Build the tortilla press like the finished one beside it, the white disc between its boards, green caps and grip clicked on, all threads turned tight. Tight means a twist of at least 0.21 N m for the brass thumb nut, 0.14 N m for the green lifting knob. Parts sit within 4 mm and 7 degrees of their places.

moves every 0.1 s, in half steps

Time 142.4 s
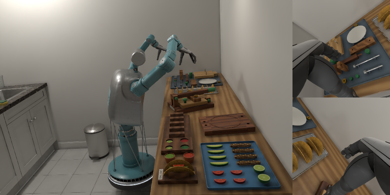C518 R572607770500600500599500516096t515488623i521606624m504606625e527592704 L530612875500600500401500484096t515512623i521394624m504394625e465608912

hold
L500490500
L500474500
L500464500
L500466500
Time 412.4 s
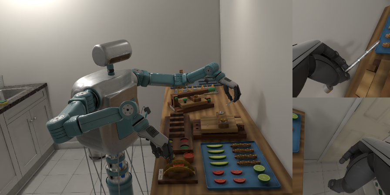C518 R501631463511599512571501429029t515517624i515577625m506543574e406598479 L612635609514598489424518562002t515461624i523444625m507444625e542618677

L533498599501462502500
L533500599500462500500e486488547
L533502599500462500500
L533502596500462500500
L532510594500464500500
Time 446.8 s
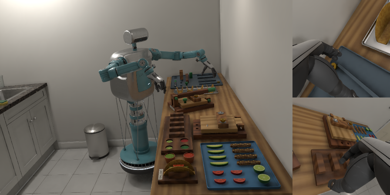C518 R509632677512599511562501422029t515517624i515577625m506543574e418598701 L631660850484598508413482546096t515512623i524394624m506393625e566616909

B469549453
B467552450
B467553448
B467553449
B469550452
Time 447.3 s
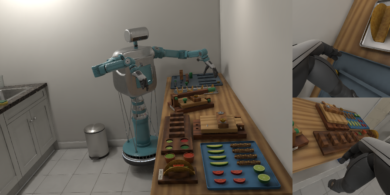C518 R481631704514599508546501411029t515517624i515577625m506543574e397598744 L634660850486598511423482562096t515512623i524394624m506393625e582616920

B472545456
B476538462
B480530470
B486521479
B492512489
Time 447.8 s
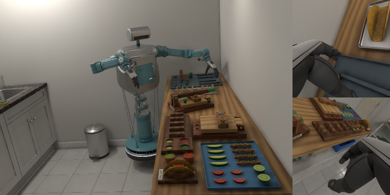C518 R467631723515599506535501406029t515517624i515577625m506543574e388598775 L637660849487598512431483571096t515512623i524394624m506393625e595616925

hold
hold
hold
L500500500
hold
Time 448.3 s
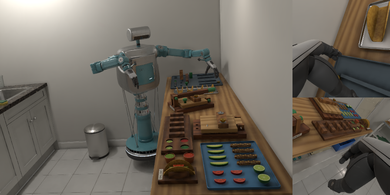C518 R467631722515599507535501406029t515517624i515577625m506543574e388598777 L637660849487598512431483571096t515512623i524394624m506393625e595616925

hold
hold
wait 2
L511504504499510498500t500493501i500506501m500503500
L522508507495524497500t500487501i500512501m500509500
L535514512490536495500t500484501i500515501m500512500
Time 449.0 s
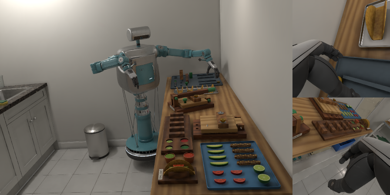C518 R467631722515599507535501406029t515517624i515577625m506543574e388598777 L640661850490599511440485579087t515503624i523403625m506399625e595616926

L544518514489546494500t500487500i500513500m500512500
L550520515486552493500t500487500i500512500m500512500
L550522515486552493500t500486500i500512500m500512500
L549526516488548492500t500491500i500512500m500512500
L540528513491542492500t500494500i500505500m500512500
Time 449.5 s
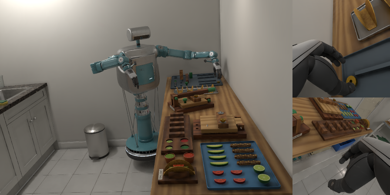C518 R467631722515599506535501406029t515517624i515577625m506543574e388598777 L653667853498600501479498598050t515485624i523422625m506418625e595619921

L522532507495526494500t500497500i500505500m500505500
L508530503i500503500m500505500
L503520503t500497500m500504500
L501508502t500496499i500502499m500504499
Lt500499500i500501500m500502500
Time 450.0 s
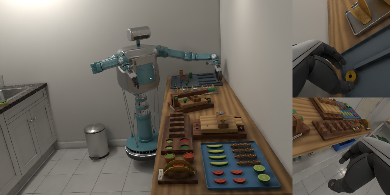C518 R467631722515599507535501406029t515517624i515577625m506543574e388598777 L655672854500600500487500599039t515480624i523426625m506426625e595621916

Lt500495500i500503500m500503500
L498502501t500501500i500500501m500500501
L497514503t500501500
L497526503m500499500
L497530503
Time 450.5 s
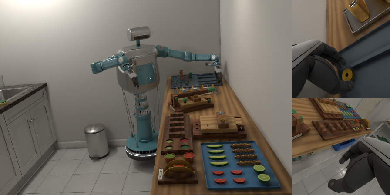C518 R467631722515599507535501406029t515517624i515577625m506543574e388598777 L654676854500600500487500599039t515481624i523426626m506426626e595622916

L498528501
L500516500
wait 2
Lt500497501i500504500m500503500
Lt500495501i500506500m500505500
Lt500495500i500507500m500505500
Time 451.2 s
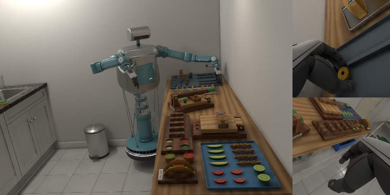C518 R467631722515599507535501406029t515517624i515577625m506543574e388598777 L654678854500600500487500599035t515479625i523429626m506428626e594624916

Lt500494500i500507500m500505500
Lt500494500i500507500m500505500
Lt500495500i500507500m500505500
Lt500499500i500502500m500506500
Lt500495499i500503499m500502499
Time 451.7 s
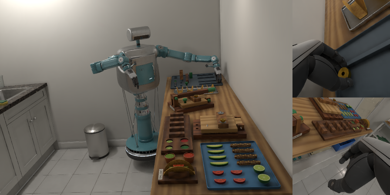C518 R467631722515599507535501406029t515517624i515577625m506543574e388598777 L654678854500600500487500599024t515475625i524436626m506434626e594624916

Lt501489497i499505498m500503498
Lt501485496i499506498m500504498
Lm500505498
Li499508498m500506498
hold
hold
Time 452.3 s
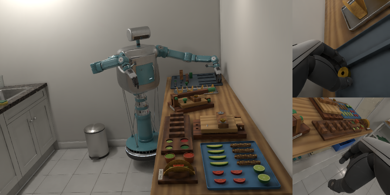C518 R467631722515599507535501406029t515517624i515577625m506543574e388598777 L654678854500600500487500599022t516473624i524437626m506434626e594624916

L500478500
L500454500
L501432502
L500424500
L500434500
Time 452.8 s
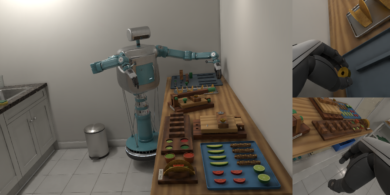C518 R467631722515599507535501406029t515517624i515577625m506543574e388598777 L655666855500600500487500599022t515473624i524437626m506434626e595619918

L499452498
L500476500
hold
hold
L500500500
R500498500 L500498500
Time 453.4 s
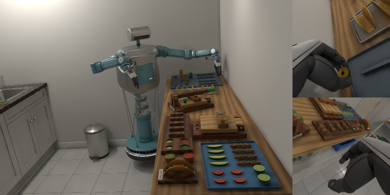C518 R467631722515599507535501406029t515517624i515577625m506543574e388598777 L654660855500600500487500599022t515473624i524437626m506434626e596617919

R498488501e501500502 L500488500e499492496
R498470501e504492502 L500470500e495484488
R498456501e505482503 L498454501e491474484
R498448501e508472503 L498448501e491466481
R500448500e508470503 L500448500e491462481
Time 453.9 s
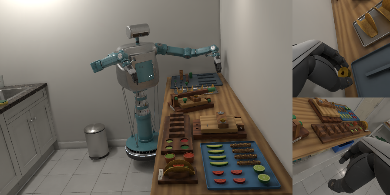C518 R467622723515599506535501406029t515517624i515577625m506543574e389594777 L654651855500600500487500599022t515473624i524437626m506434626e595612916

R502454499e508470503 L500452497e491462481
R502462499e505470503 L500462500e491464481
R502476499e504474505 L500476500e491468481
Re503490503 Le495486486
hold
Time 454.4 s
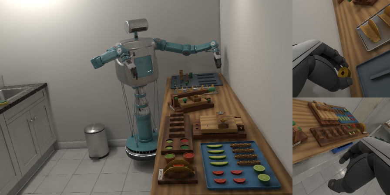C518 R467614723515599507535501406029t515517624i515577625m506543574e391588778 L654642855500600500487500599022t515473624i524437626m506434626e592604911

hold
R502498499 L500498500500500500500
hold
B501499500
B503497500
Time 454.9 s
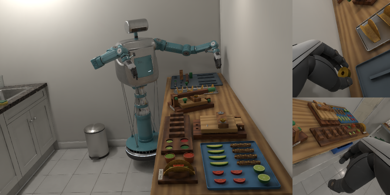C518 R467614722515599506535501406029t515517624i515577625m506543574e391588778 L654643854500600500487500599022t515473624i524437626m506434626e592604911

B506494500
B510491500
B513488500
B517484500
B521480500
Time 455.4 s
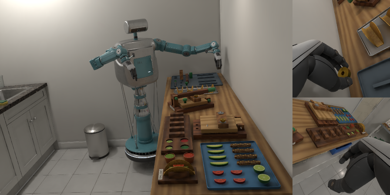C518 R466614714515599506535501406029t515517624i515577625m506543574e390588770 L653643846500600500487500599022t515473624i524437626m506434626e591604903

B525477501
B528474501
L502500499 B530471500
B533469500
B536466500
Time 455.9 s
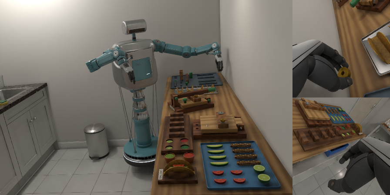C518 R463614693515599506535501406029t515517624i515577625m506543574e387588748 L650643825500600500487500599022t515473624i524437626m506434626e588604881

B539463500
B542461501
B544459501
B546457500
B547456500
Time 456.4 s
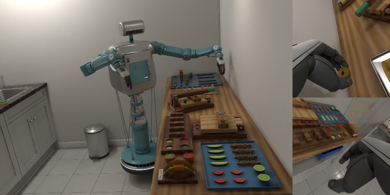C518 R459614660515599507535501406029t515517624i515577625m506543574e382588716 L646643793500600500487500599022t515473624i524437626m506434626e583604849

B549454501
B550453501
B552452500
B552451500
B553450500
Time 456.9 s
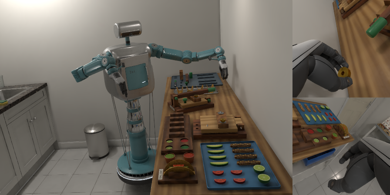C518 R454614622515599507535501406029t515517624i515577625m506543574e377588677 L640643755500600500486500599022t515473624i524437626m506434626e578604811

B553450501
B553450501
R500500500 B553451500
B552451500
B551452501
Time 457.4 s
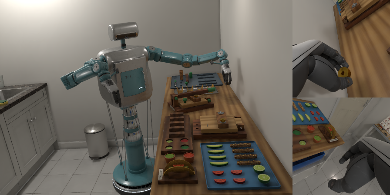C518 R448614582515599507535501406029t515517624i515577625m506543574e371588637 L635643715500600500486500599022t515473624i524437626m506434626e572604771

B550453501
B549454500
B547455500
B546457501
B544459501
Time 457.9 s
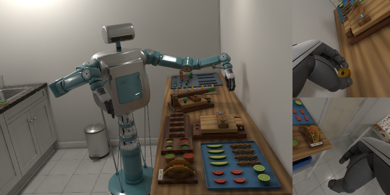C518 R443614545515599507535501406029t515517624i515577625m506543574e367588600 L629643678500600500486500599022t515473624i524437626m506434626e567604734

B541462500
B538464500
B536466500
B534469500
B531472500
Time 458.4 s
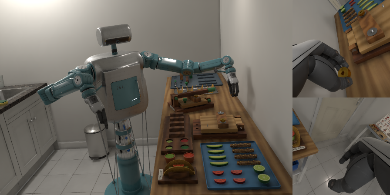C518 R439614516515599507535501406029t515517624i515577625m506543574e363588571 L625643650500600500486500599022t515473624i524437626m506434626e563604706

B527474501
B523477501
B520481500
B517484500
B514488500
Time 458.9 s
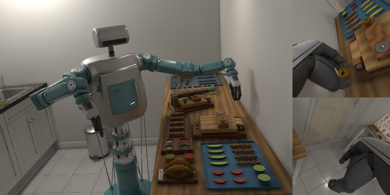C518 R437614499515599507536501407029t515517624i515577625m506543574e360588554 L623643633500600500486500599022t515473624i524437626m506434626e560604689

B510491500
Lt502487497m500507497 B506494500
hold
hold
hold
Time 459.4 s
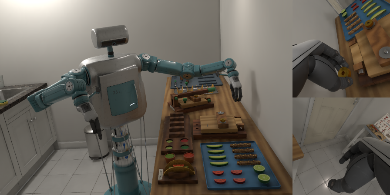C518 R437614495515599507536501407029t515517624i515577625m506543574e360588550 L622643629500600500486500599022t516473625i524437626m506435625e560604685

hold
hold
L492502497500486500500
L483504496500472500500
L473504494500456500500
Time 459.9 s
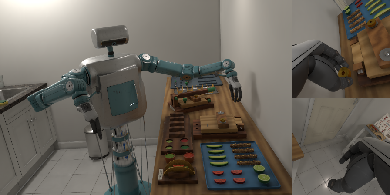C518 R437614495515599507536501407029t515517624i515577625m506543574e360588550 L621643629500600500476500597022t517473625i524438626m506435625e559608689

L467504489500444500500
L461506486498438501500
L461506486498438501500
L463506488498436501500
L463506488500436500500
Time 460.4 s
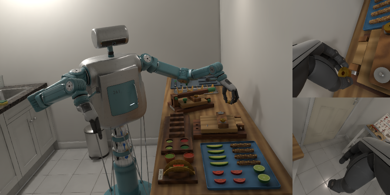C518 R437614495515599507536501407029t515517624i515577625m506543574e360588550 L611645626500600501429500570022t517473625i524438626m506435625e554616700

L461508486500436500500t500487497m500506498
L461508486498434501500
L463506488498434501500
L464506486500436500500
L465510488500440500500
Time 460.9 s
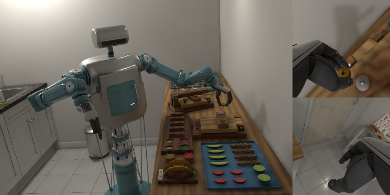C518 R437614495515599507536501407029t515517624i515577625m506543574e360588550 L601647623500600500402500518022t516473625i524438626m507435625e551623692

L470514489501446502500
L481524493501466502500
L492532497500486500500
L498524501
hold
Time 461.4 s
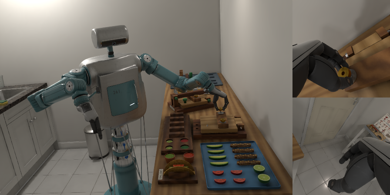C518 R437614495515599507536501407029t515517624i515577625m506543574e360588550 L597653621500600500400500491022t516473625i524438626m507435625e548627685

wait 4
L501500502
hold
hold
hold
L501500502
L504500502498500501500
L503506500
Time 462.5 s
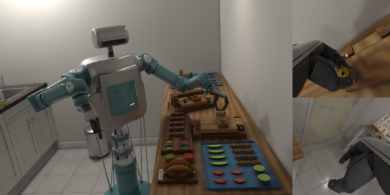C518 R437614495515599507536501407029t515517624i515577625m506543574e360588550 L597653621499600499400499492022t516473625i524438626m507435625e548627685

L500510500t499487496
L500512500
L500510500
L500508500
hold
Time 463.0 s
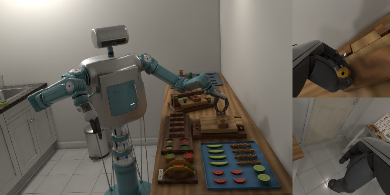C518 R437614495515599507536501407029t515517624i515577625m506543574e360588550 L597655621499600499400499492022t515473624i524438626m507435625e547628686

hold
L500500500501544502500
L500500500501588502500
L498500501500606500500
L498500501500608500500
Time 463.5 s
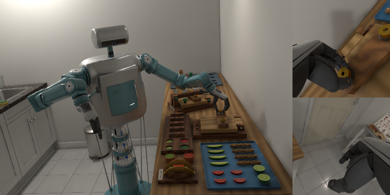C518 R437614495515599507536501407029t515517624i515577625m506543574e360588550 L597656621498600501409498541021t516473624i524439626m507435625e549625697

L499500498498608501500
L500500500498608501500
L500500500497608500500
L501500502497608500500
L501500502498610501500
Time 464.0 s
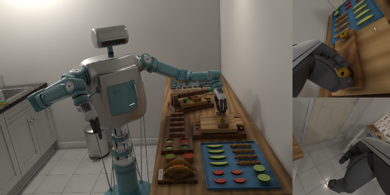C518 R437614495515599507536501407029t515517624i515577625m506543574e360588550 L597656622499600502483498599021t516473624i524439626m507435625e554616701

L500500500500610500500
L500500497500606500500
L500500497500598500500
L499498498498568501500
L499498496500530500500
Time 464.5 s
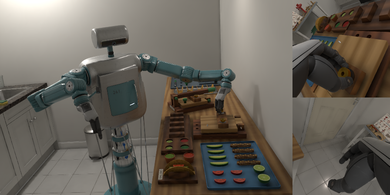C518 R437614495515599507536501407029t515517624i515577625m506543574e360588550 L597656622500600501563499577020t517473624i524439626m507436625e558608678

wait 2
L499500496t498489498i499505498m500504499
Lt499495499i499502499m500501499
Lt500501500i500499500m500499500
Li500498500
Lt500501500i500498500m500498500
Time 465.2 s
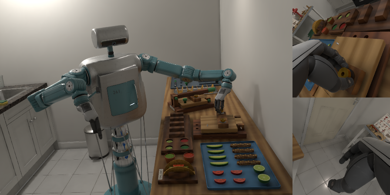C518 R437614495515599507536501407029t515517624i515577625m506543574e360588550 L597656622501600502566498575024t517475625i524438625m507435625e558607676

Lt500501500i500497500m500497500
Lt499504499i500495500m500495500
Lt498504499i500492500
Lt498504499m500497500
Lt498501500
